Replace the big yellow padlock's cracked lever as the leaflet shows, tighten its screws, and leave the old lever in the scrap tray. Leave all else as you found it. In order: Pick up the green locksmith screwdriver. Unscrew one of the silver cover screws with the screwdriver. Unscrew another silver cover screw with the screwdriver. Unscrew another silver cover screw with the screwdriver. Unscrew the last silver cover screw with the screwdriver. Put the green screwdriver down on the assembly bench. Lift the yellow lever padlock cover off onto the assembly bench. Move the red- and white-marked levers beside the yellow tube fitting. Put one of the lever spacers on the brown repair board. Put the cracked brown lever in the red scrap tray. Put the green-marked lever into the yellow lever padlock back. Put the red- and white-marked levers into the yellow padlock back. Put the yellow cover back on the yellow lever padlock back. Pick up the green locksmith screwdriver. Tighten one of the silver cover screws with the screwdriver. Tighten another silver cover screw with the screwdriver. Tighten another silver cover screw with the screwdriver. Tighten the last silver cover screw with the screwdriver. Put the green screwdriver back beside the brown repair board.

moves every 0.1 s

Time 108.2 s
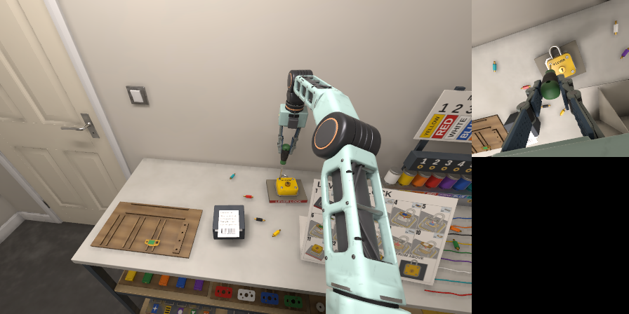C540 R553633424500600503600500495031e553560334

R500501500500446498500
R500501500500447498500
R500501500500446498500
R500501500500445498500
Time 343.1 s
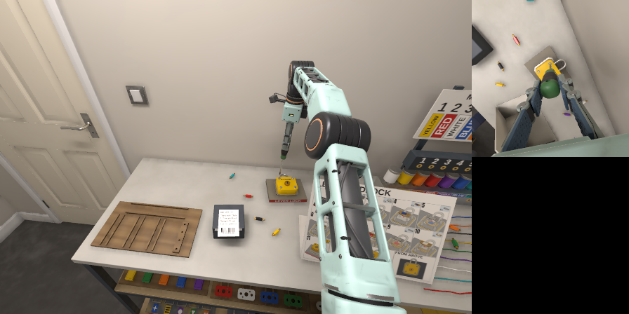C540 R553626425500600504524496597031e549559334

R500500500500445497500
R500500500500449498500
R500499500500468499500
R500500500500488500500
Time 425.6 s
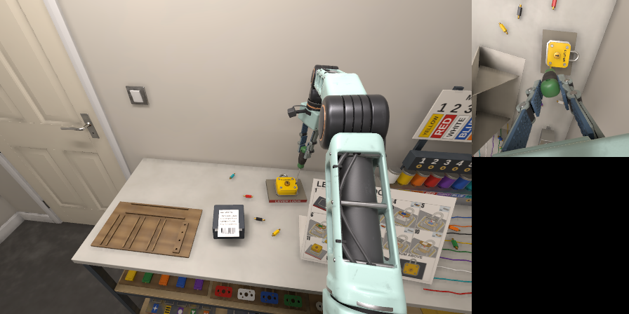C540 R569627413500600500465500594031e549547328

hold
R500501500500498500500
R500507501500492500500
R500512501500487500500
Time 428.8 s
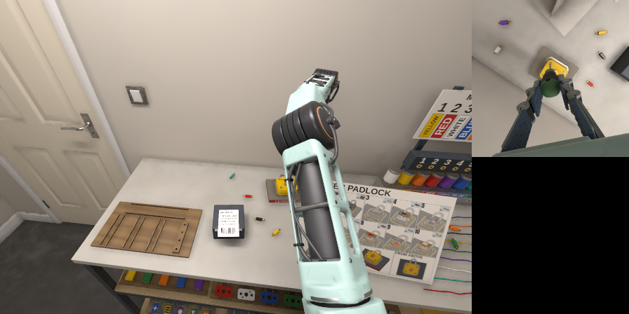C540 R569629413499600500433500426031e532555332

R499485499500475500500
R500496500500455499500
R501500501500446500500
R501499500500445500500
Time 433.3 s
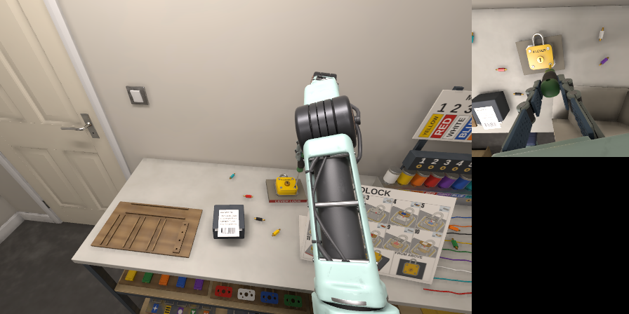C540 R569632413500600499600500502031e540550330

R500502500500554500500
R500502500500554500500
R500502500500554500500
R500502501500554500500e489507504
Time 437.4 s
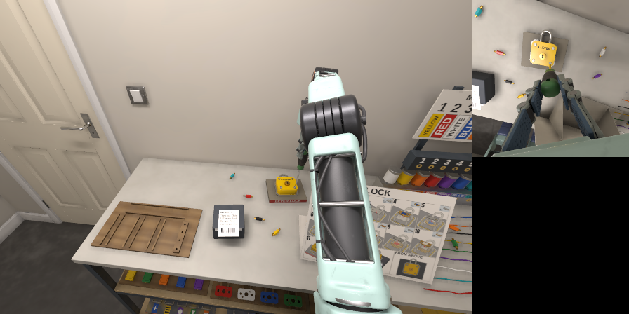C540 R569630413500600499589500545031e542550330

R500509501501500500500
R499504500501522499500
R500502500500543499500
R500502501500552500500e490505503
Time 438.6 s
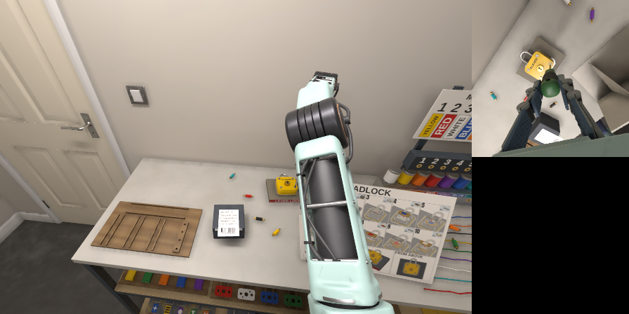C540 R569632413499600499576500435031e537552332

hold
R500502500501508499500
R500503501500517499500
R500503501500526500500
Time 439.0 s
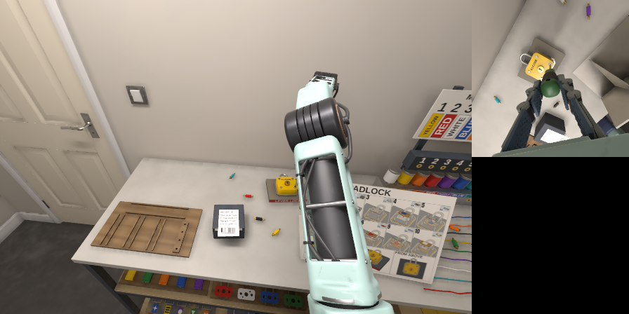C540 R569632413500600499567500426031e537553332

R501503501500534500500
R501503500500538500500
R500503501500540499500e490504502
R500503501500540499500
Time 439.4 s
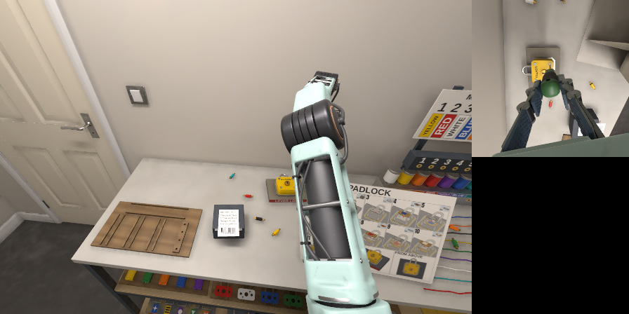C540 R569632413499600500520500402031e535554333

R500503501500537499500
R501503501501524499500
hold
hold
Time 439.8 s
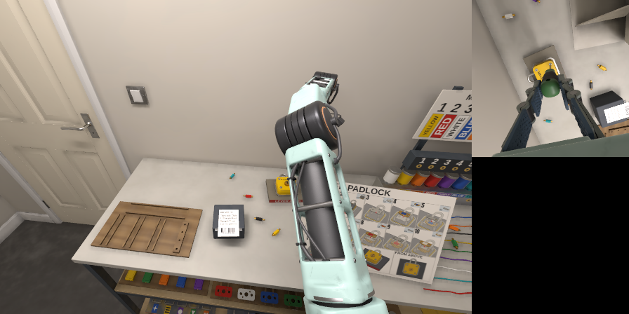C540 R569632413499600500487500401031e534555333

hold
R501502501501498500500
R501500501501493500500
R500498501501491499500
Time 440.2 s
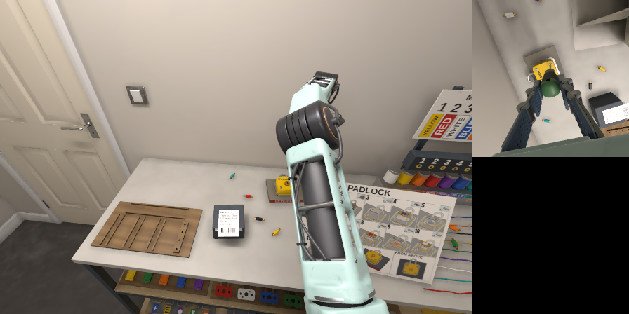C540 R569632413499600500492500400031e534554333

R500494501501492499500
R500480501501498499500
R501471500500505500500
R500478499
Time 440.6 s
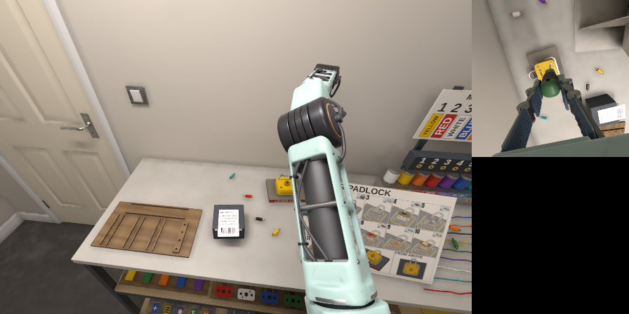C540 R569625413500600500495500400031e535552331

hold
hold
R500500500
hold
B500502500
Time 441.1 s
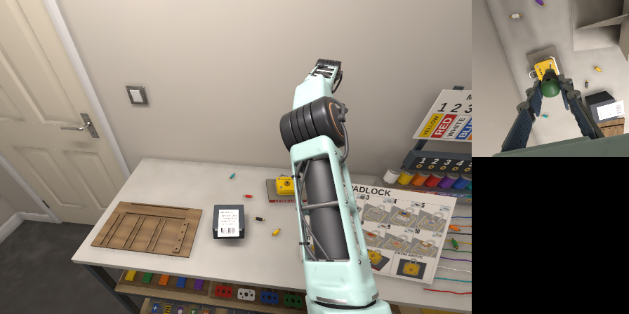C540 R569623413500600500494500400031e535552331

B500506500
B499511500
B499515500
B499519500
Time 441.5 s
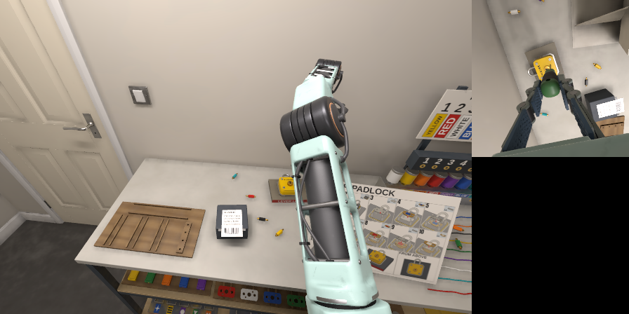C540 R569623413499600500494500400031e535552331

B499523500
B499526500
B499529500
B499532500
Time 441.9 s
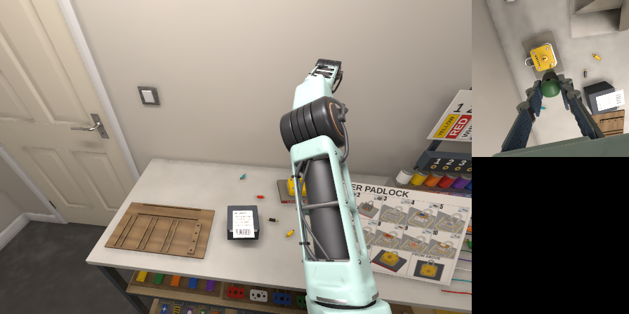C540 R569623413500600500494500400031e535552331

B498534500
B498535499
B498536499
B498538500
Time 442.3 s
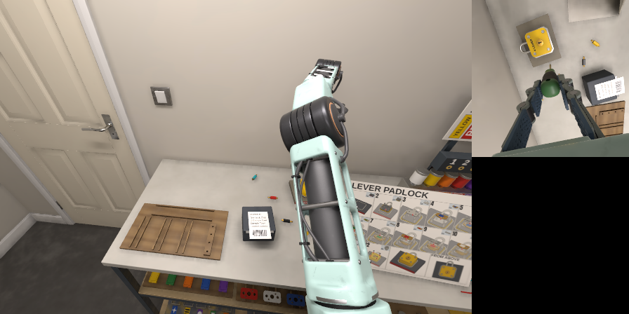C540 R569623413500600500494500400031e535552331

B498538500
B499537500
B499536500
B498535500
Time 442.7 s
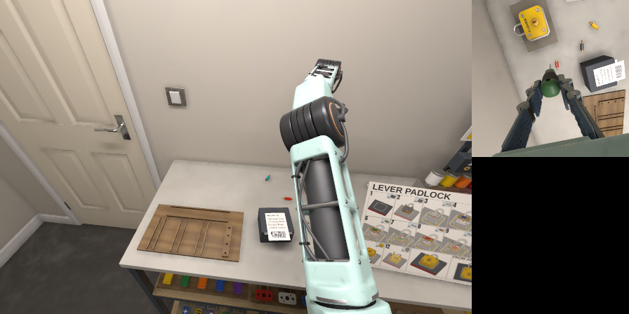C540 R569623413500600500494500400031e535552331

B498533500
B498530500
B499527500
B499524500
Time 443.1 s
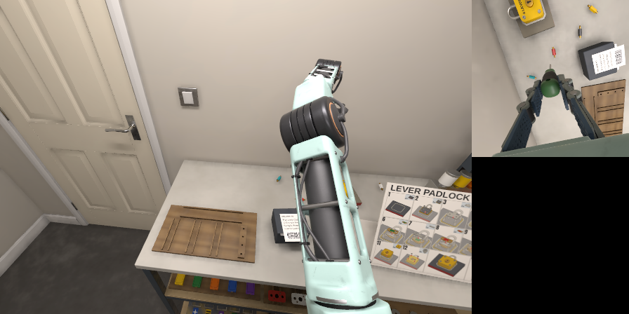C540 R569623413500600500494500400031e535552331

B499521500
B499517500
B500513500
B500508500
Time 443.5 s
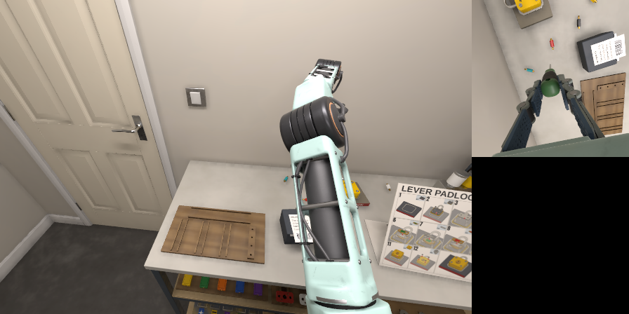C540 R569623413500600500494500400031e535552331

B500504500
hold
hold
hold
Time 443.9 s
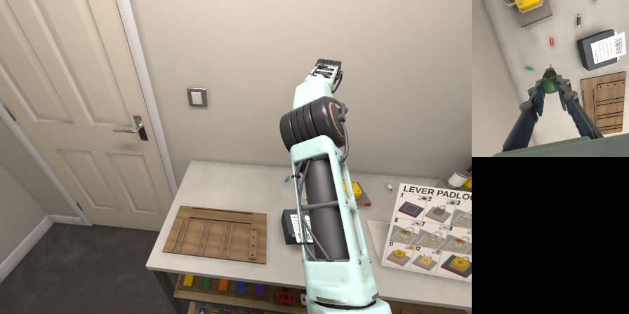C540 R569623413500600500494500400024e535552331

R488501493
R475501486500501500500
R465501481
R461502479
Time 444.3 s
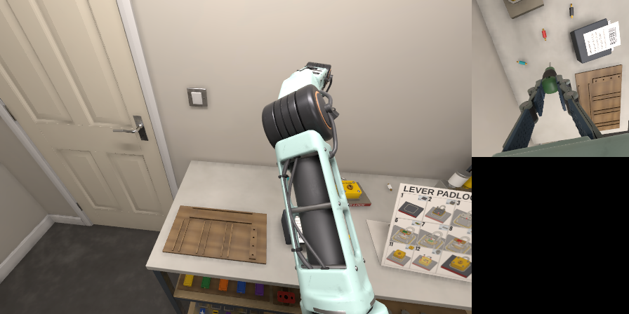C540 R558624407500600501493501400024e526545326

R460503478499501500500
R460502478499502500500
R460502478
R460502478499501500500
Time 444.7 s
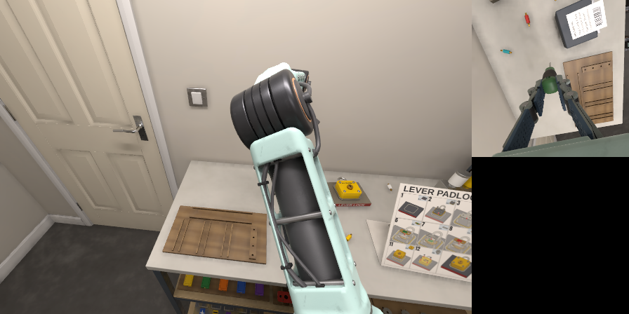C540 R540625397500600500491500400024e514536317

R460502478499501500500e475489478
R459503478
R460503478500501500500
R460503478499502500500
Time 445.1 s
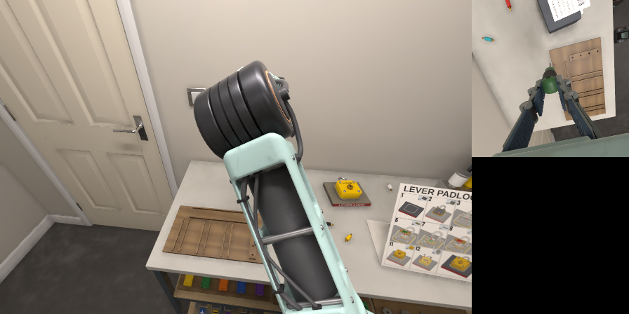C540 R525626389500600500490501401024e504531306

R464502481
R472502485
R484501491
hold
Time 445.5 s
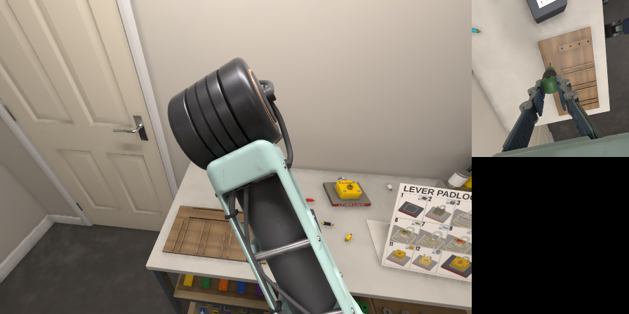C540 R512627382501600500488500401024e499529300

hold
hold
R499508499
R499517499
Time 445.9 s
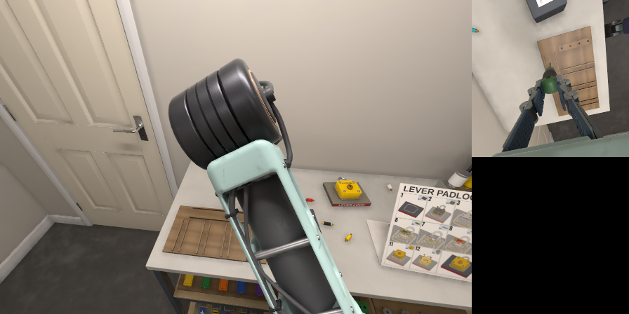C540 R512630382500600500488500401024e499529300

R499522499
R498522499
R498519499
R499515499
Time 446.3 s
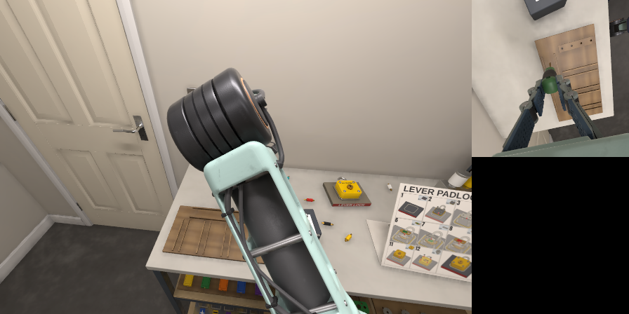C540 R511639382500600499488500401024e497532303

R500511499
R500508499e496504501
R500504500
hold
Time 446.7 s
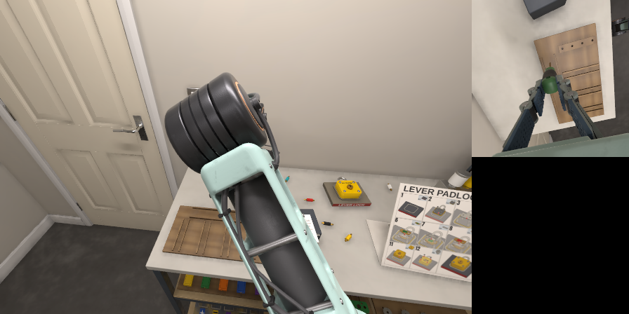C540 R511641382500600499488499401024e496533304

hold
R500502500
R500503500
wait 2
R490503501500501499500
R479504503500501497500
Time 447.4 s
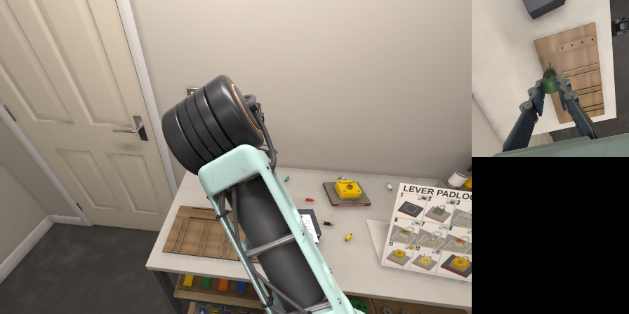C540 R509641382502600499487500401024e495534304

R469506503500500496500
R465508504500499497500
R461514504500499497500
R458520505499500496500
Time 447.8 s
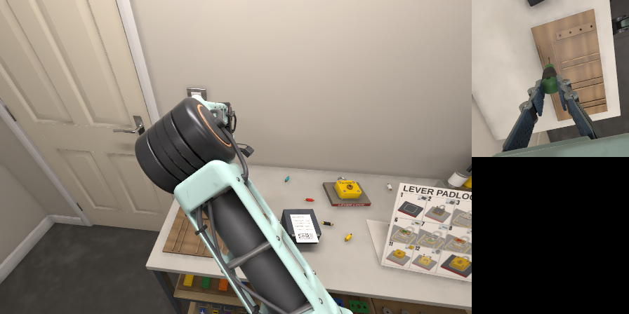C539 R494643384511599499488500401024e486540303

R459526504499500495500
R463531504499500496500
R463538503500500500500
R465544504500500503500
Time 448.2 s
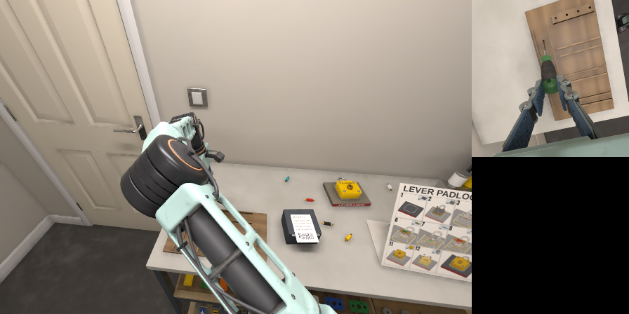C540 R478654386522598498488501401024e477555305

R473541504500500503500e489530508
R476536503e492529510
R480537502500500504500e497522508
R483534503501500506500
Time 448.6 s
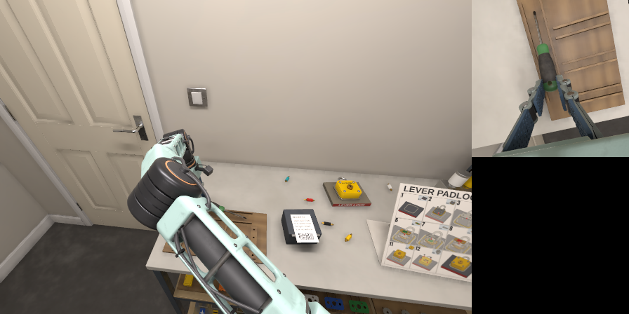C540 R469669387521598497487499401024e473568308

R488529502501499507500
R492523501501500507500
R494520501501500508500
R496517501501500507500
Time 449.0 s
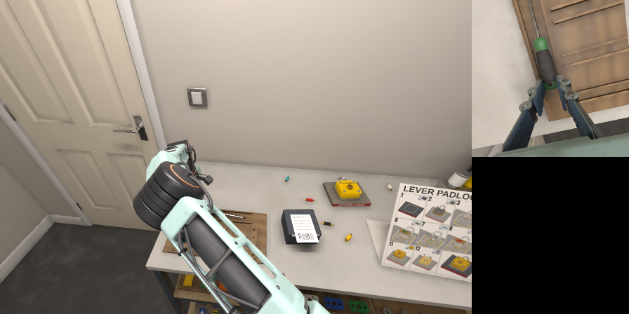C540 R466679387513599498488500401024e473572310

R497516501501500506500
R497515500501500506500
R499510501
hold
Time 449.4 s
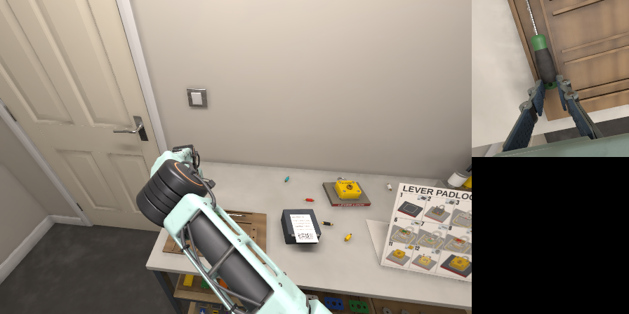C539 R464682388507600499488500401024e474572312

hold
R501504500
R501501500500500500520
R501501500500500500500
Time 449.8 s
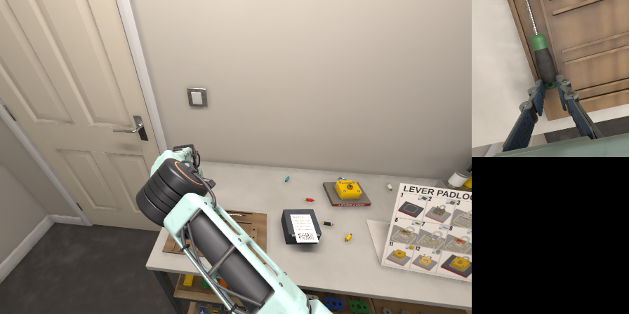C540 R464682387507600499488500401024e474571311

hold
hold
hold
hold
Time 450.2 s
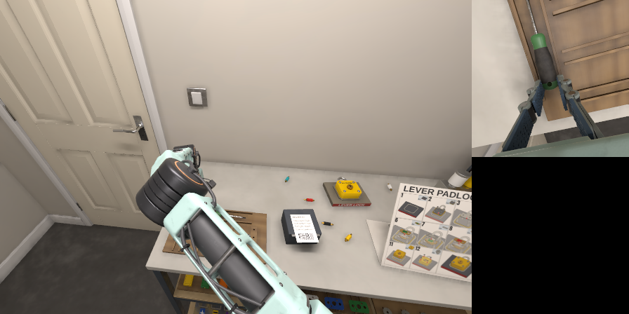C540 R465682387507600499488500401032e474571311

R500500500
hold
hold
hold
R500489500
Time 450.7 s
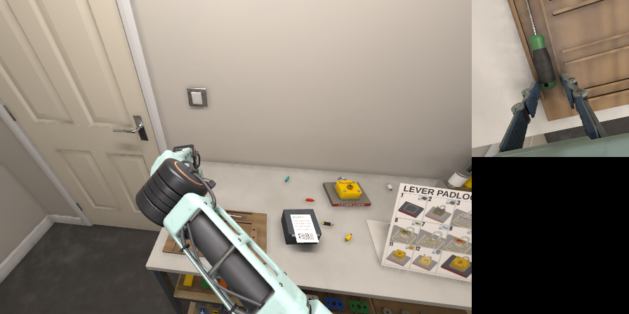C540 R465682387507600499488500401044e474571311

R500476500500500500514
R500465497500500501500
R500462493500500501534
R499465489500500501500
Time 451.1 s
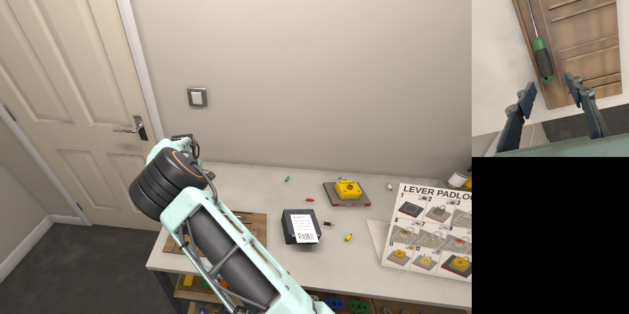C540 R465669386506600500488500401066e475561308

R498470488500500502534e500477485
R498474488
R498475488499500501533
R499474488499500502500
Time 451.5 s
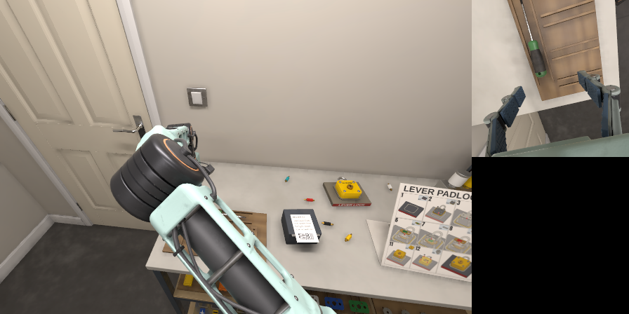C540 R464656381503600500488500401109e476551301

R499474487500500502529
R498475488500500502500
R498478489
R500488494
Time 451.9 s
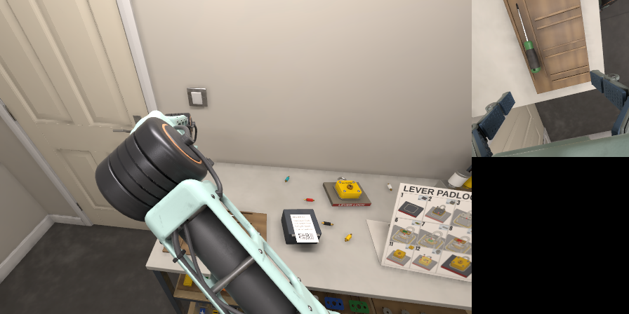C540 R463646376500600500488500401138e478542295

R500496498
hold
hold
hold
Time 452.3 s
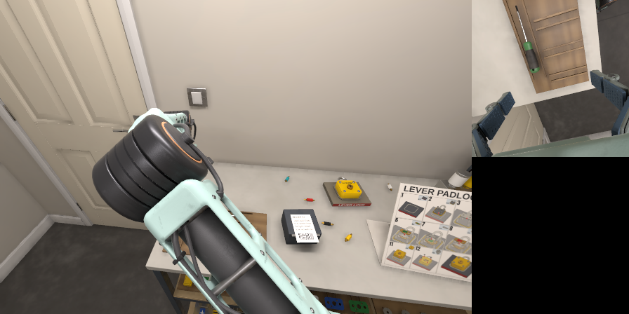C540 R463644375500600500488500401138e478542294

hold
hold
hold
hold
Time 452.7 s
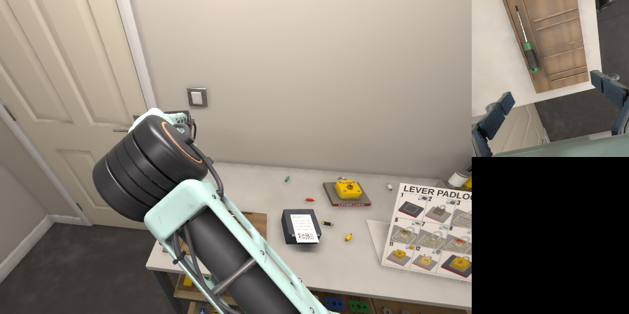C540 R463644375500600500488500401138e478542295

hold
hold
hold
hold
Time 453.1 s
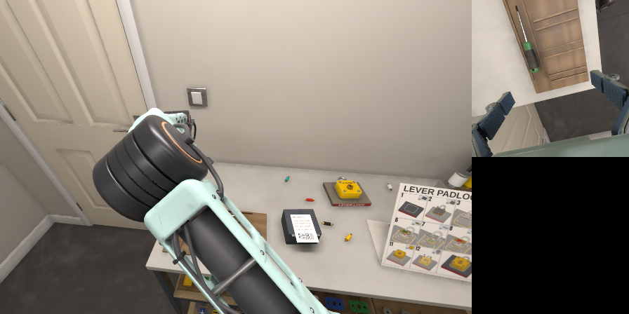C540 R463644375500600500488500401138e478542295

done
